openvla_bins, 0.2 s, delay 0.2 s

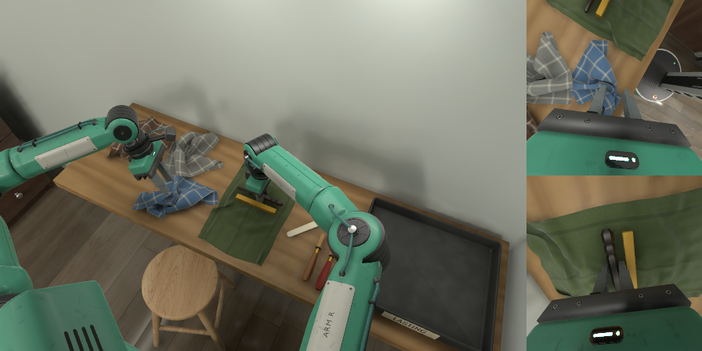R -4 60 1089, 0 59 80, -43 73 -54, 18. L -265 20 987, 31 68 67, -13 72 -68, 31. Base. Camera 927, 0 -60 -80

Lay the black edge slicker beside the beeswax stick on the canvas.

127 128 128 128 128 128 32 128 128 128 128 128 128 72 128 128 128
